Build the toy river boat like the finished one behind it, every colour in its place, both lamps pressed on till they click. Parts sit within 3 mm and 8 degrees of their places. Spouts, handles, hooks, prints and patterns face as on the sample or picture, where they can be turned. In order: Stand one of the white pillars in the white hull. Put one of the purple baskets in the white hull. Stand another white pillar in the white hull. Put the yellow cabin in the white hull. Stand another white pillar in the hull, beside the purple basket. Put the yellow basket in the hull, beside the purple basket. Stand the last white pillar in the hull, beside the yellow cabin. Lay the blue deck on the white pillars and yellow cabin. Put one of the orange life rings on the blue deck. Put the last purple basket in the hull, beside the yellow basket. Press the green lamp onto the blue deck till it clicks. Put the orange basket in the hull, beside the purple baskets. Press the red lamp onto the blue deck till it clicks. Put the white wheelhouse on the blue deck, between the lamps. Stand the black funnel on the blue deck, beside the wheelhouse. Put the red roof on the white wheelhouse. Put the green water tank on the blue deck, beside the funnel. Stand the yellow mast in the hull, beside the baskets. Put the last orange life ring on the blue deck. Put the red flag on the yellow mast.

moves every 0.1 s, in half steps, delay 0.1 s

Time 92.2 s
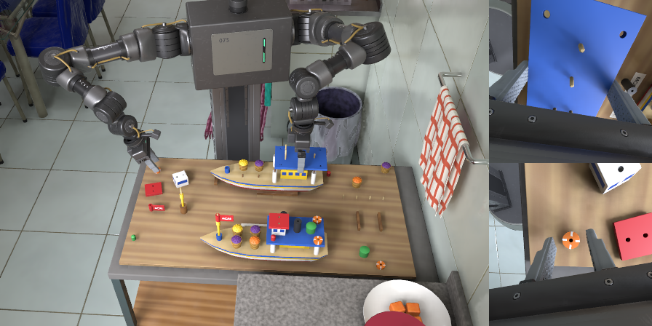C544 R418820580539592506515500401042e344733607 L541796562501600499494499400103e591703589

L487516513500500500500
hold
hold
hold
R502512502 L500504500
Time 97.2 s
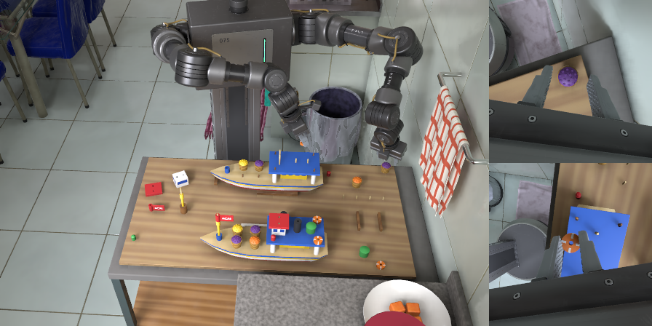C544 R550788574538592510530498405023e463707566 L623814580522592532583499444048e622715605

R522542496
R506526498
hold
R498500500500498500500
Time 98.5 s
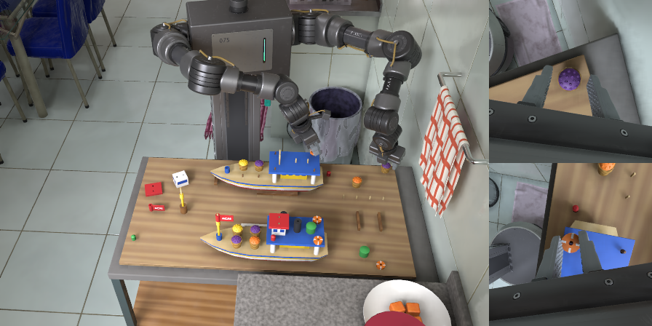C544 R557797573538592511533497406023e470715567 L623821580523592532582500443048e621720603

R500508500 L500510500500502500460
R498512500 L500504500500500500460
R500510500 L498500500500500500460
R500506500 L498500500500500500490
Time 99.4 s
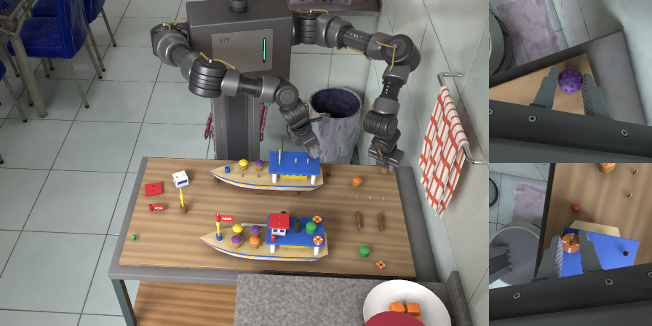C544 R557800573538592510533497406023e471717567 L623823580523592532582500442032e621721603

hold
R500500500500500500511
hold
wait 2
R496488500502502502500 L498490500500504500500
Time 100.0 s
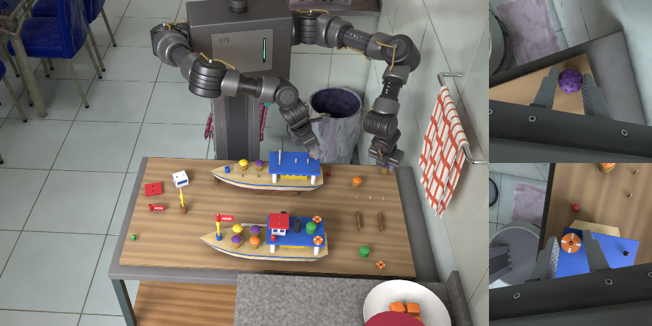C544 R557800573538592510533497406034e471717567 L623823580523592532582500442032e621721603

R492466499502504502500 L496476498500510500500
R473448488502508504500 L486458497500518500500
R444442474502514506500e455450493 L470446496500528500500
R415448460505518510500 L453442493500534500500
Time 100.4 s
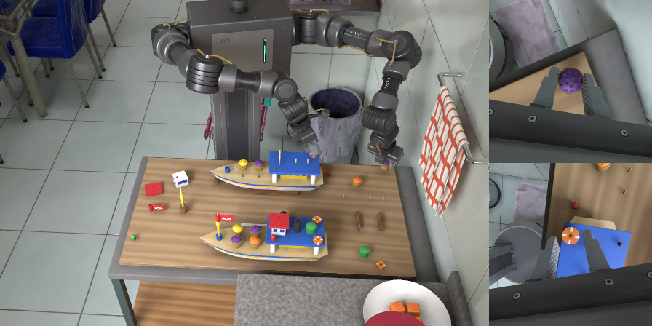C544 R554793571537592510529499404034e469713566 L622818579525592530576500435032e621718603

R398462451505518510500 L443444490500538500500
R390478448505518510495 L437448489502540500500
R390488448505518510500 L435454487502540500500e463452487
R390494448505520510500 L433456487500540500500
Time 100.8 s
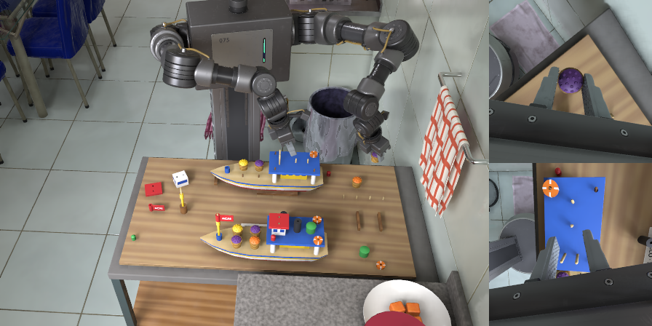C544 R533786562532594508517503401030e453706563 L610807577533592522556500417032e617709603

R390500450505520510500e417486492 L431458489500540500500e449448484
R390504450505520510500 L429462489500540500500e443446484
R390506448503520510500 L427464489500540500500e443450486
R388508446503520510500 L425466488500540502500e447460488
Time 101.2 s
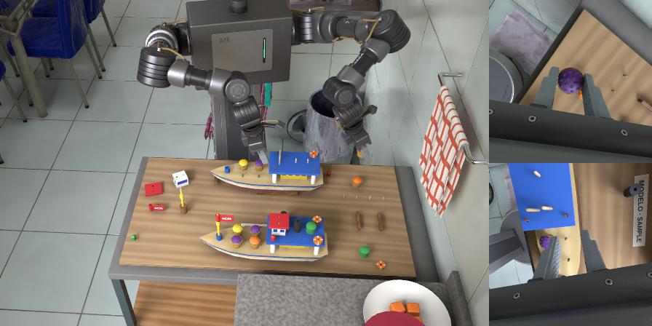C544 R511786552527596507502507400029e436703561 L596799575538592512531500405032e607698599

R390512448503518512500 L425468488502540502500
R390514448503520510500 L425468488500540500500
R390516448503520510500 L425470488500540500500
R390518450503520510500 L423472488500538500500
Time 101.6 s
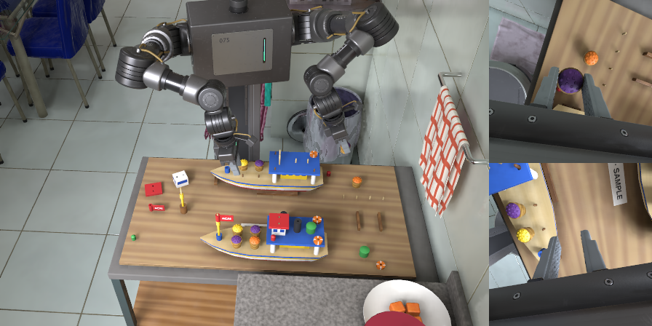C544 R489788541522597506488509401029e420703561 L581792573539592501503500400032e596691597

R390520448501520510500e446504508 L421474486500540500500
R392522450501520510500 L421476486500540500500
R392522450501520510500 L421478488500540502500
R392524450501520510500 L419480488500540502500e442478496
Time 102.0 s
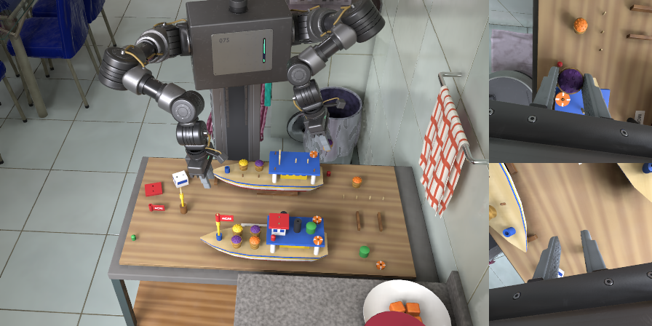C544 R464793530516599505472509404029e406706562 L563786570538592489472500404032e582685595

R392526448501520508500 L419482488500540500500e442478498
R394528450499520508500 L419482488500540500500e442482498
R394532450499520510500 L417486488500540500500e446488498
R394534450499520510500 L417488486500540502500e446490498
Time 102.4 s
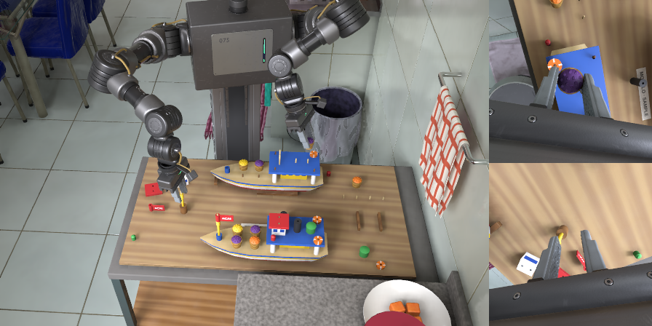C544 R445798521511599503460507408029e400708563 L549783568534592480450500414032e573682594

R396536450499520510500 L419492488500538500500
R396540450499522508500e484542495 L417494486500540500500
R398546451499522508500 L415498488500540500500
R407550457499520508500 L415502488500540502500
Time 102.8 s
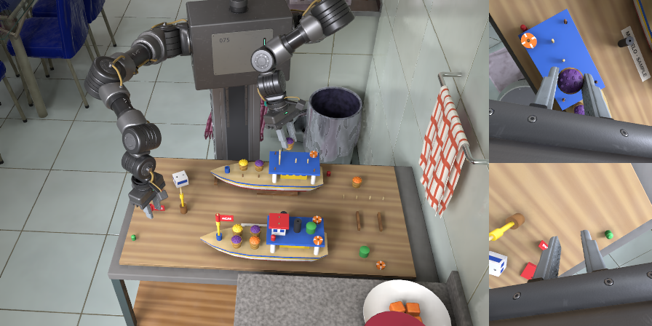C544 R422807510505600502445504416029e396717563 L530782565527592471426501433032e559681594

R421552464497516508500 L415506488500540502500
R446548474496512506500e503546492 L419514488500540502500
R467542484498510504500e504544494 L419520490500540500500
R485530491498506504500e506530494 L421530492500540500500e459532483
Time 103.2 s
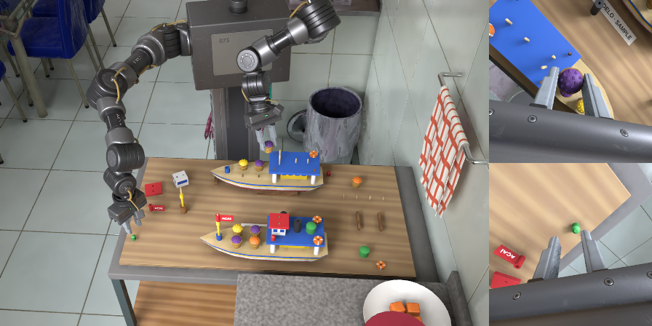C544 R409817504501600500438501422029e397726561 L513784562517592465410500456032e550684592

R496516496498504502500e502510498 L425538492500540500500
Re500500500 L435548491500540502500
L445562494498540502500
L460566495498538502500
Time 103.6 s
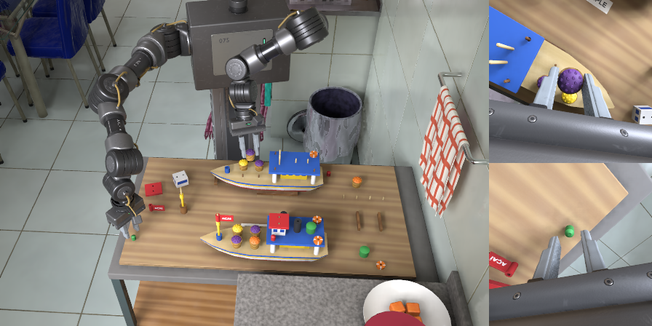C544 R408819503500600500436500423029e397728561 L499794561507592462401500483032e543692588

L472564498500534500500
L484556499500528500500
L492544501500522500500
L498528500500514500500e513528485
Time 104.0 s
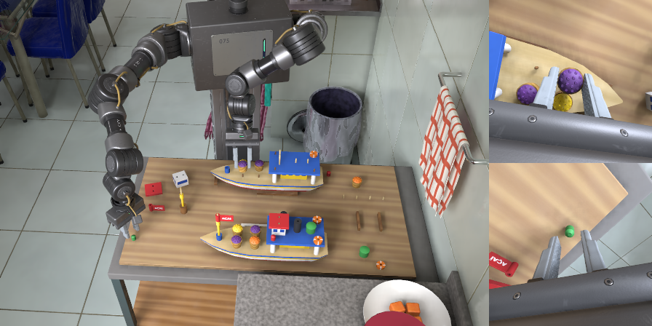C544 R408819503500600500436500423029e397727561 L495805560499592461400500503032e542701584

L500512500500508500500
hold
hold
hold
R502518500 L500504502
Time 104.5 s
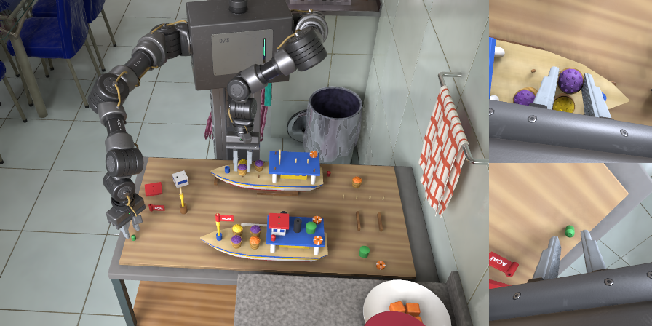C544 R409819503500600500436500423029e397727561 L495807560498592461400500507032e543704583

R502534500 L500508502500498502500
R502540500 L500510500
R502532498500498500471 L500508498
R502518500 L500508500
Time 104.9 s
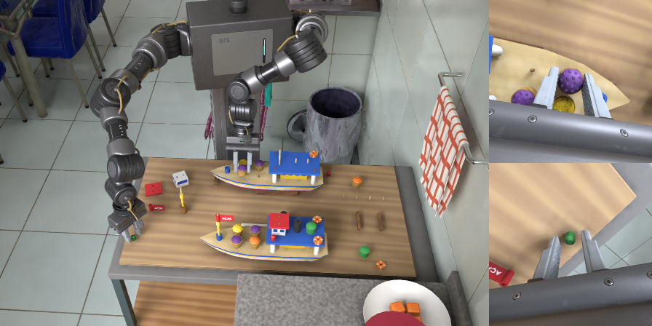C544 R409825503500600500437500423029e398732560 L495809560497592461400499506032e543705582

L500508502
L500510502
L500512500
L500512500
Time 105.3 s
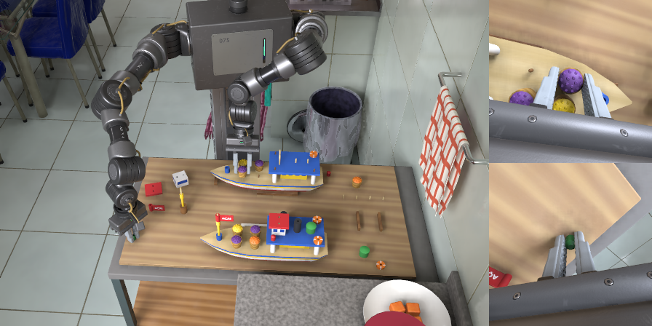C544 R409826503500600500437500422013e398732560 L495810560497592461400499506032e543706582

L502510500
hold
hold
hold
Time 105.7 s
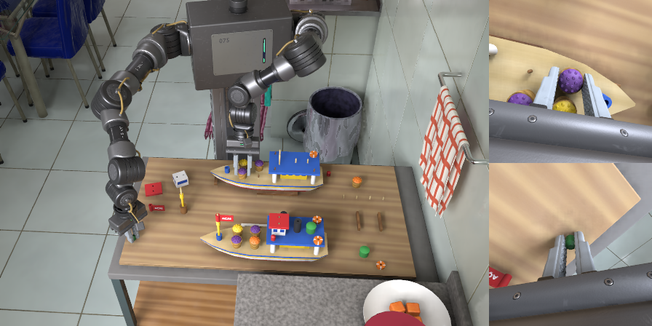C544 R409826503500600500437500422013e398732560 L495812560497592461400499506032e543708582

L500500500500500500510
hold
hold
hold
L500496500
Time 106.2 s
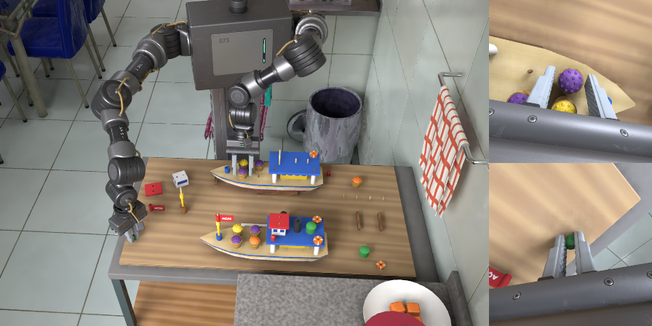C544 R409826503500600500437500422013e398732560 L495812560497592461400499506042e543708582

L500476500
R500496500 L500454502500496502500
R502478502500494500500 L504440502504484506500
R506454506500486500500 L506436502509472509500
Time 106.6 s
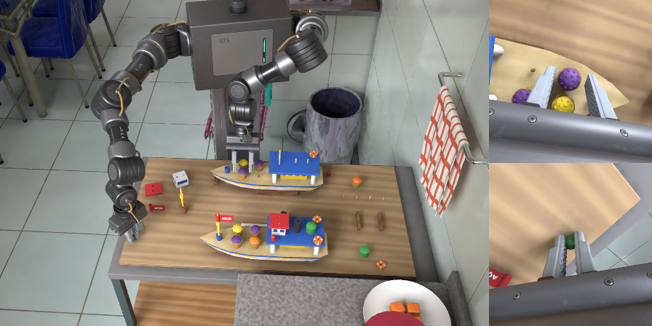C544 R409825503500600500438500422013e398731560 L495805561497592462400498502042e545702583

R519430513500476500500 L514434501509464509500
R536418523500468500500 L522436502509462511500
R555416534500462500500 L532440504509460511500e541458515
R569426543502460500500 L542446503511460511507e547462517
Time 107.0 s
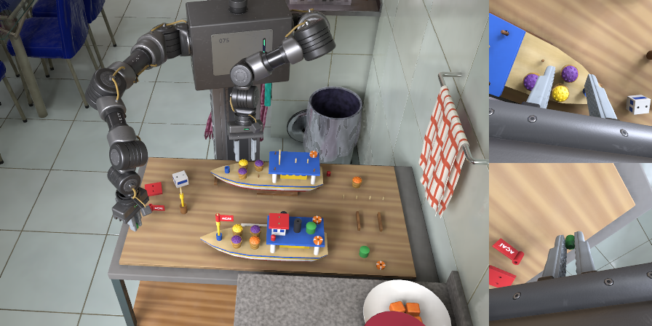C544 R415810507500600499455499411013e395720562 L499792561499595468403491476042e552694586

R582436550502460500500 L552454502511460509500
R586448554502460500500 L560464500509462507500
R588456554500460500500e516456505 L566474499509460507500
R588462556500460500500e524460502 L568482501509460507500
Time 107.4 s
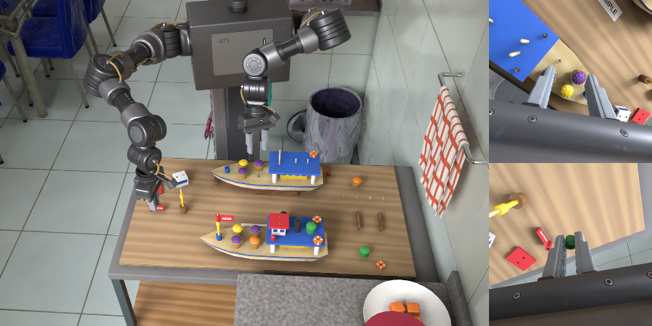C544 R430800516500600500478500402013e395713564 L509784561501596473413488453042e560690588

R590466557502460500500e530466500 L570492501509460507500
R592472557502460498500e536472497 L572498501508460505500
R595474559502460498500 L572504501508460505500
R595478559500460500500 L572508501508460505500
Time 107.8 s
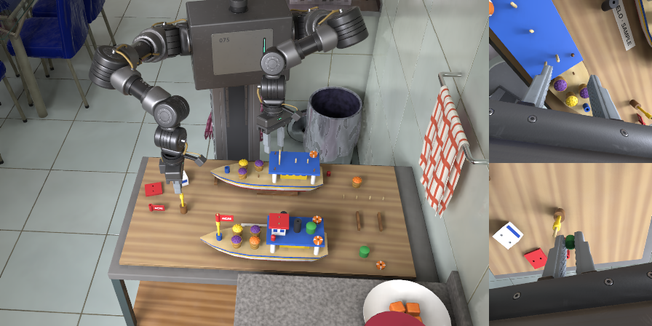C544 R450793529500600500509500400013e403704564 L525783561503598480432488427049e576690590

R597482561500460500500 L570512501508460503500
R595484559502460500500 L570512501508460503500
R595486559502458498500 L570516501506458502500
R594488557502460498500e570480499 L568518501506458502500
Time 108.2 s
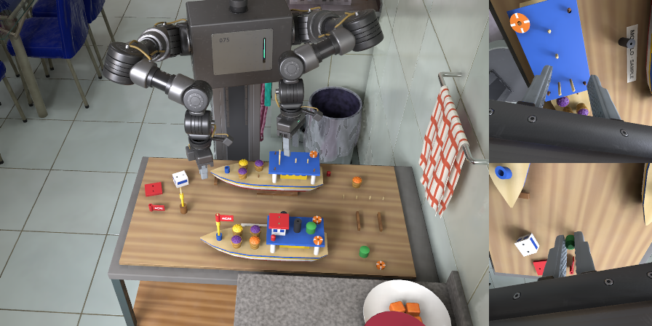C544 R469789541500600500537500407012e415700562 L539786561505599487456490411049e588693592

R597492561500460498500 L568520501506458502500
R595494561500460500500 L568522501506460502500e543514513
R597498561500460500500 L568524501506460500500e539516511
R597500559500460500500 L566524501506458500500e537520509
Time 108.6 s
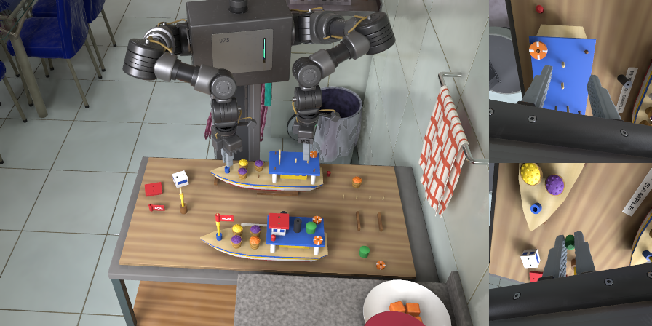C544 R489788553500600500562500421012e431697563 L553790561507599493483494402049e597697594

R595502559500460500500 L564526501506458500500
R595504559502460500500 L566528499506458498500
R595510559502460500500 L566530501506460498500
R590514557500460498500 L564530501506460496500
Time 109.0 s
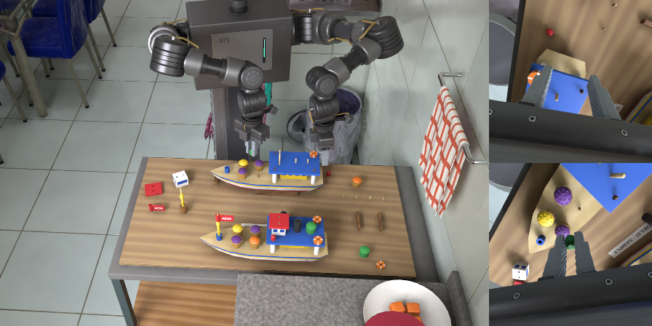C544 R508789565500600501581501441012e450697565 L566796561509600500512499401049e604702596

R580520552500464498500 L562530501506460496500
R567524543500470498500e570510521 L562532501504458496500
R546526527500478500500 L560532500504458496500
R527524516500484500500 L560536502504460494500
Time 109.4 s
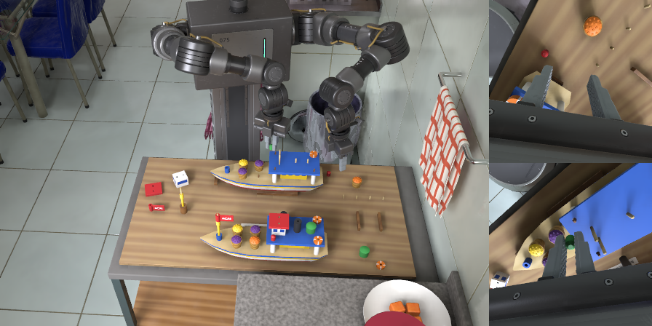C544 R522794574500600501592500460012e465700569 L579802561511599506540501409049e610708597

R511516507 L560536502505460492500
L556538502503460492500e512526501
L550536500504464494500e508522499
L542534501502470494500
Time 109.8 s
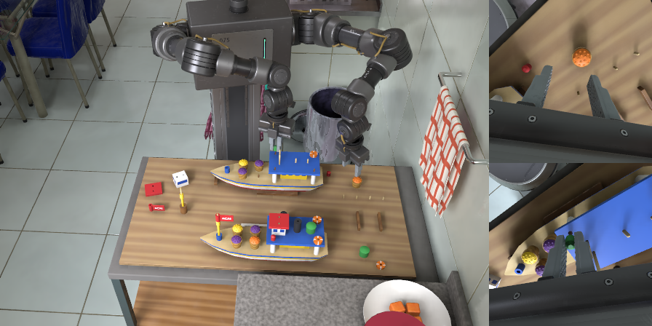C544 R523796574500600501593500463012e467701570 L589809561513598512562501421049e612712597

L528526500502476494500
L518520501502484496500
L506512500500492498500
hold
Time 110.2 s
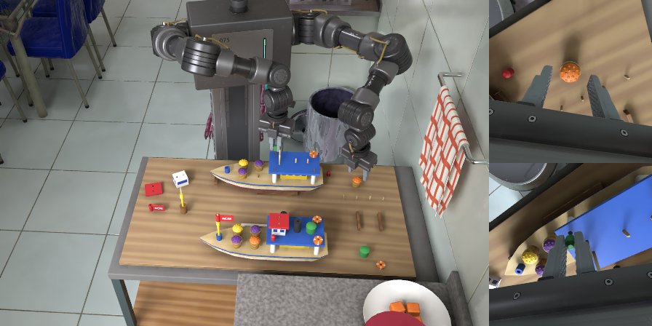C544 R523796574500600501593500463012e467701570 L595814562514598515572500431049e612717596

hold
L500498502
hold
R500502500 L500506500500498500500
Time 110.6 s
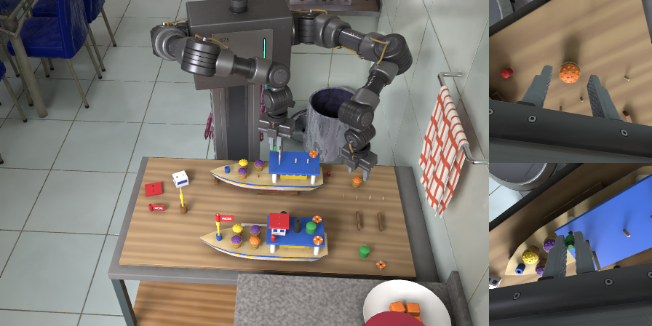C544 R523796574500600501593500463012e466701570 L595814562514598515573500431049e613717597

R500508502 L498520498500496500500
R500510502500498498500 L498532498
R500510500 L500538500
R500508498 L500534500
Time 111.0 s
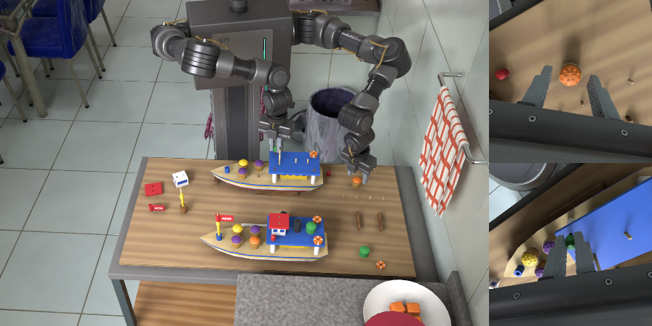C544 R523797575501600501593500464012e467702569 L594819561514598515574500433049e612720596

R500508500 L500528502
R500510502 L500516500500500500460
R500512502 L500508500500500500460
R500514500 L498502500500500500460
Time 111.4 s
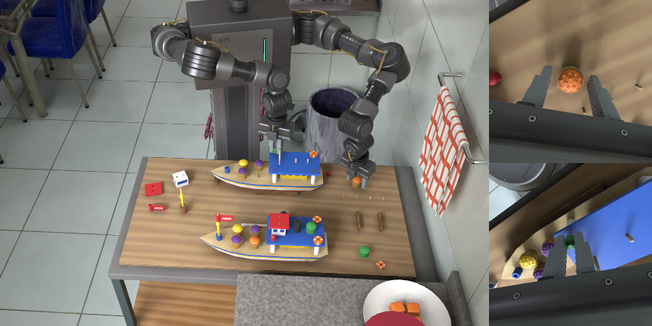C544 R523799575501600501593500464012e467703569 L595824561514598515574500433049e612723595

R500514500
R500512500 L500498500500500500465
R500512500
R500514500
